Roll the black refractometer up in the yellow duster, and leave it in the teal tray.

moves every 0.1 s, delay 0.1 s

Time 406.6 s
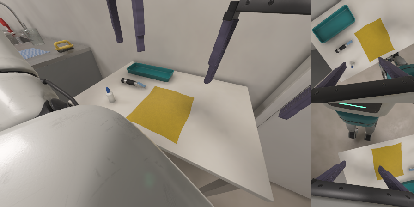C544 R544533292500600500434500575128e569478222 L477526353500600500566500425128e419479311

hold
B500500504
B500500513
B499500527
L499500500 B498500540
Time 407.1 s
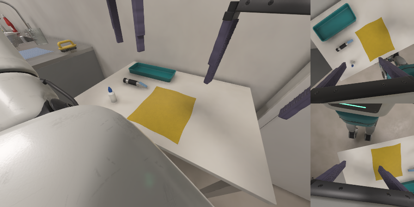C544 R544533292500600500434500575128e569478221 L477526353500600500566500425128e420479311

L498500500 B498500551
R499500500 B498500560
R499500501 B498500567
L499500500 B498500571
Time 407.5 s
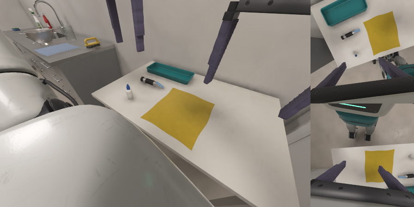C544 R544533292500600500434500575128e569478220 L477526353500600500566500425128e421479312

B497500573
B497500573
B498499570
B498499564
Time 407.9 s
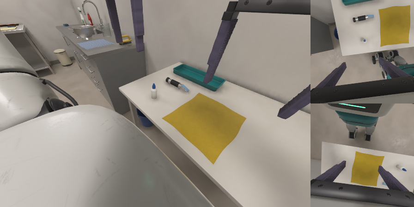C544 R544533292500600500434500575128e569479220 L477526353500600500566500425128e421479313

B498500556
B498500547
B499500536
R501500499 L502500500 B499500523
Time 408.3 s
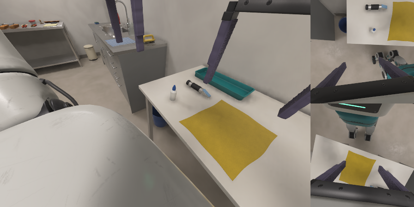C544 R544533292500600500434500575128e569479221 L477526353501600500566500425128e420479312

B500500510
R501500500
R501500500 L501500500
hold
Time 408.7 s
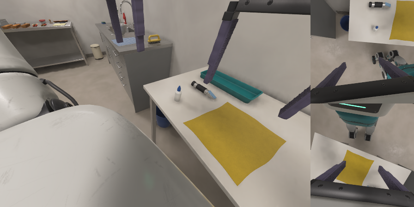C544 R544533292500600500434500575128e569478222 L477526353500600500566500425128e419479311

hold
hold
L500500501
L498500503500500498500
L496501505500500496500
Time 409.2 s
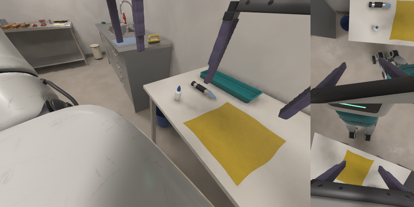C544 R544533292500600500434500575128e569479222 L477526354500600500566500425128e419479311

L494501508499501495500
L492502511499501493500e488512503
L490504514499501491500e484516503
L489505516500502489500e482520505
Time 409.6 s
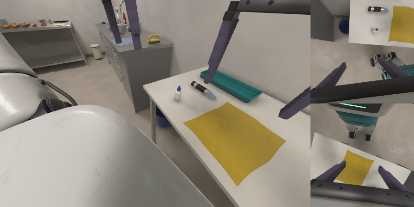C544 R544533292500600500434500575128e569478222 L474527358510599499565492424128e414483312

L489507518500502488500e481524506
L490511520499503487500e482528508
L492514522499504486500e483532511
L495518522500505485500e485536513
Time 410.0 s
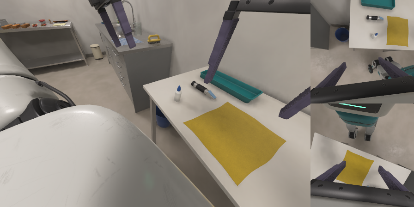C544 R544533292500600500434500575128e569479222 L470531366529596496559479422128e406494315

L499521522500506485500
L504524523501507484500
L512527523501509484500
L521529522502511485500e506543521
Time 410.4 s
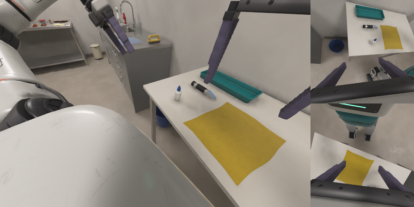C544 R544533292500600500434500575128e570479222 L471541376552585492543466416128e401512321

L530529520503512485500e512545523
L540528516504513486500e520543525
L549525513505514487500e527538526
L558521509507516487500e534532526
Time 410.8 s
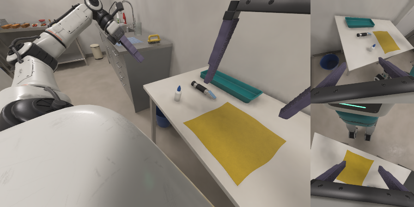C544 R544533292500600500434500575128e570478222 L486553384567572484517463409128e407531332

L567515505509518488500e541522525
L573509499510519490500e548515524
L576505493512519492500e551509521
L576503486513519494500e553502518
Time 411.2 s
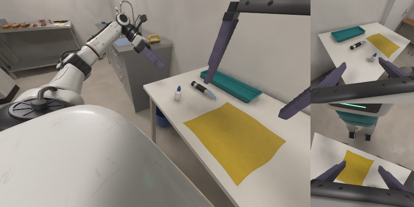C544 R544533292500600500434500575128e570478222 L516559385572563472484475404128e426542343

L573503481514520497500e555494514
L568505478515520500500e554488509
L559507476516519504500e551481505
L547510478517518508500e547478501
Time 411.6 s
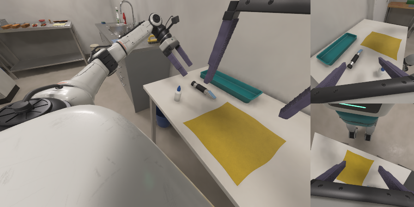C544 R544533292500600500434500575128e569478222 L547561376564568464454496411128e451540349

L536510483517516510500e544476496
L527508488516514510500e539474494
L519505494516512511500e534474491
L514501498517510511500e528475489
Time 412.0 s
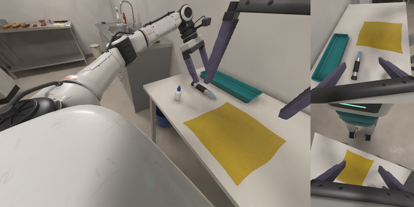C544 R544533292500600500434500575128e569479222 L562565368544585470433508426128e471530348

L510497501517509510500e526477489
L508494504516508509500e523478488
L506491506515507508500e519476487
L503489507514505508500e516479487
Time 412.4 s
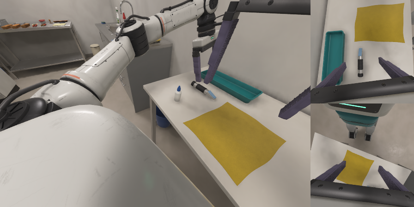C544 R544533292500600500434500575128e569479222 L567564369527595487422514439128e484519343

L502487508512504507500e515483487
L501487507511504505500e510486491
L500489506509503504500e509488493
L500491505507502504500e507491492
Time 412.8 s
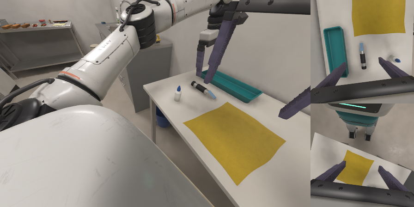C544 R544533292500600500434500575128e569478222 L567558372518598504417517447128e490511338

L501494503504501502500
L500496502502500501500
hold
hold
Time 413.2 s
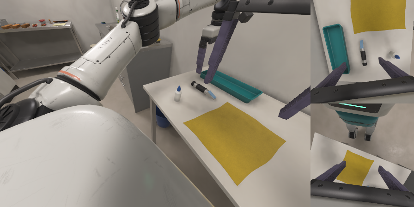C544 R544533292500600500434500575128e569478222 L567556374515599509416517449128e492508335

R503504496500502500500 L500507500
R507509491500505500485 L500515500500500500462
R513516484500509500500 L501524500
R518523477500513500471 L501531499500500500460
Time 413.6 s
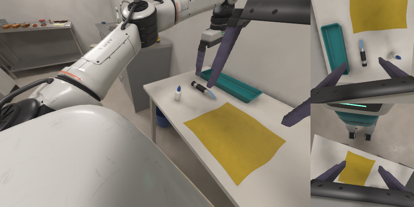C544 R546536289500600500438500579128e572478220 L567560374515599509416517449127e491510336

R522528471500516500500e523499470 L500535499500500500460
R525532468500518500473e523500466 L500534500500500500460e492511507
R526534466500518500500e522502466 L500526500500500500474
R526534465499518500485e521505466 L500517500
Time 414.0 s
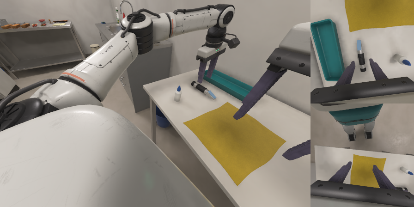C544 R556549276500600501460500592084e582478207 L567575374514599509416517449052e488515340

R526533465499519500500e518506467 L500509500
R526533466500519500485e516507467
R525533466500518500500e515508468
R524532467499518500491e513509471
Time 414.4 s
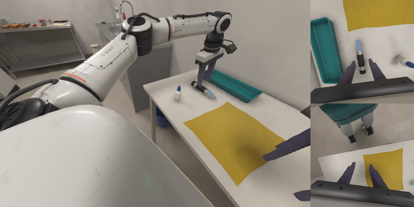C544 R567564260500600501487499599054e590481192 L567578374515599509416517449052e488517341

R522528472499516500500e510509475
R518523477500513500500e508508479
R510513486500507500500e504504488
R503504495
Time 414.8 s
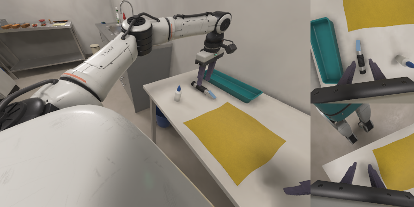C544 R576576249500600500510500600045e595485180 L567578374515599509416517449052e488517341

hold
hold
L503508503
L506517506
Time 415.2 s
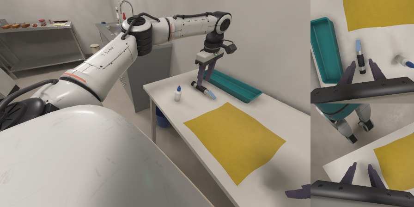C544 R576576248500600500510500600045e595485179 L568578374515599509416517449052e488517341

L507526507
L507529507501500499463
L505525504
L503517502
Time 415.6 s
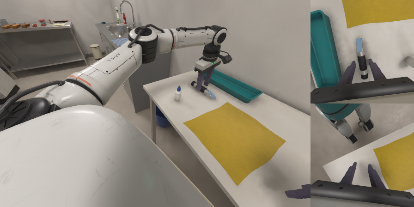C544 R576576248500600500510500600045e595485179 L570590376515598509416518449052e491523340

L502508501500500500500
hold
L500501500
hold
hold
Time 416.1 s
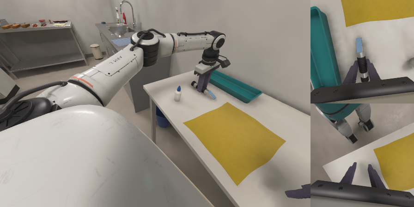C544 R576576248500600500510500600045e595485179 L571593377515598509416518449033e492525340

hold
R501500500500503500500 L500496499
R501500500500506500500 L500490496
R500500500500509500500 L502481488
R500500500500512500500 L503478477e495484500
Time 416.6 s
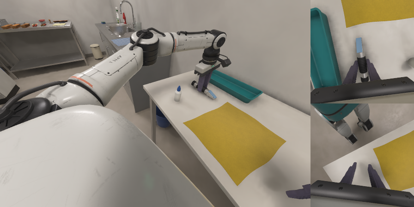C544 R576576248500600500514500599045e595485179 L571591376515598509416517449033e492524340

R500500500500515500500e502503500 L503481463500501500500e491482500
R500500500500517500500 L504487452e492484500
R500500500500518500500 L505494447499502500500
R500500500500519500500 L505497446499503500500
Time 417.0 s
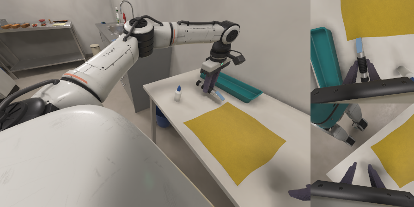C544 R576576248500600500535500594045e595485179 L573583361515598510415518450033e488517340

R499500500500519500500e501500500 L506499445
R500500500500518500500e505506500 L506500444499502501500
R500501500500518500500 L506500444499503501500
R500500500500519500500 L506500445
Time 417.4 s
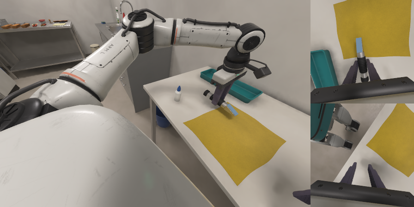C544 R576576249500600500561500580045e595485180 L575583337515598509414518453033e490514339

R500499500500519500500 L505504449500502500500e515494490
R500500500500518500500e501500500 L504510455e515496490
R500501500500515500500e505506499 L503516466e513502492
R500501500500513500500 L503519476e510506495
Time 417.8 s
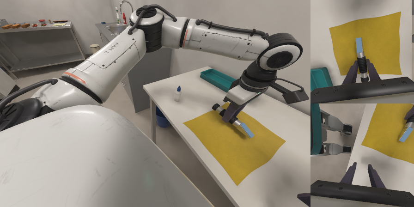C544 R576576249500600500581500559045e594484180 L577585314515598509412518455033e496512334

R500500500500510500500 L502516486e506506498
R500499500500506500500 L500512494e503506500
R500500500 Le501502500
hold
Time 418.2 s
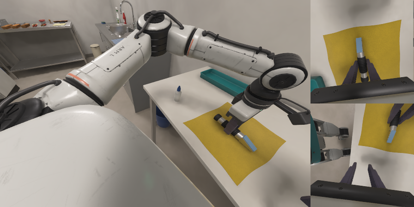C544 R576576248500600500589500546045e595485180 L578592307515598508412518455033e500515333

hold
L500500500
L500500500500501500512
hold
hold
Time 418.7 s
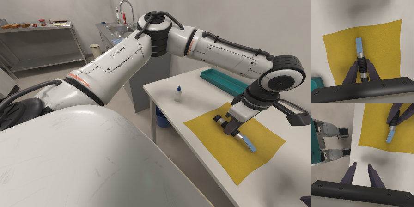C544 R576576249500600500589500546045e595485180 L578592307515598508412517456033e500515333

hold
hold
hold
L500499500
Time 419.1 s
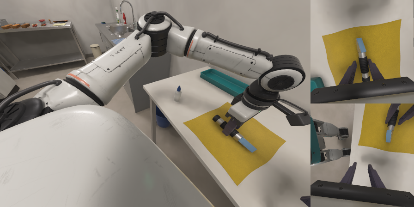C544 R576576249500600500589500546045e595485180 L578592307515598508412517456045e500515333

L500492501
R499500501 L498485501
R497503507 L489481503499499502500
R493507514 L477482506498500504500
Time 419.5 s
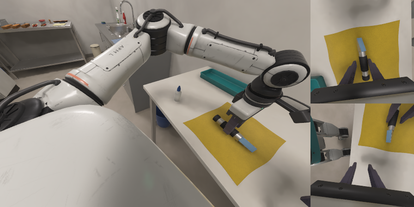C544 R576576249500600500589500546045e595485180 L577589307515598508412517456045e499513333

R489513524 L462491510496500506500
R486517532 L451502512495500508500e468499517
R484519536 L450510513496500508500e467502516
R484520535 L453514512497500507500e470506514
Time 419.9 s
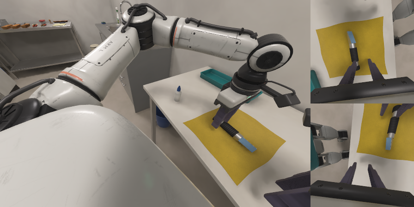C544 R572582259500600499589501546045e594485193 L562585311507600503411508455045e488511339

R487522528 L462519510498500505500e474509512
R491524520 L472522508
R496522510 L485518504
R499516503 L494512501
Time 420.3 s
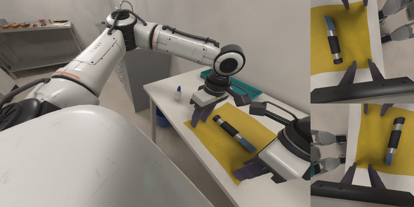C544 R566591271500600499589501546045e591489210 L545593316501600500411501455045e476515344

R501508500 L498506500
hold
R501505499500501500500
hold
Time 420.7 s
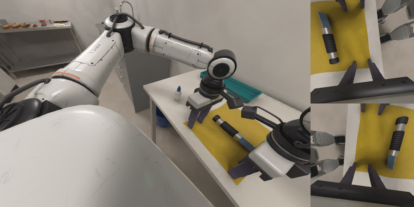C544 R566595272500600500589500546045e591490212 L544595316501600500411501455045e475516345

hold
R500504499500500500490 L499507501500500501490
R500503499500500500490 L499508501500500501490
R501502500500500500490 L499508501500500500490
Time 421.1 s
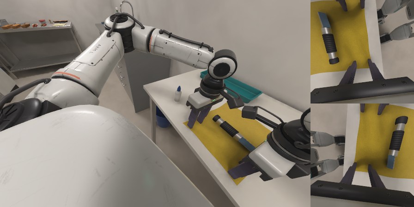C544 R566595272500600500589500545045e591490212 L544595316500600500411500455045e475516345

hold
R500502500499500500490
R500502499499500500490 L500508501500500500490
R501502499500500500490 L500508501500500500490
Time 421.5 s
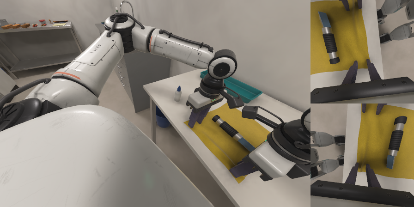C544 R566595272500600500589500545026e591490212 L544595316500600500411500455035e475516345

R501502500500500500490 L499508501500500500490
R501502500500500500492
R501502499500500500492 L500508501500500500490
R501500499 L500506501500500500490
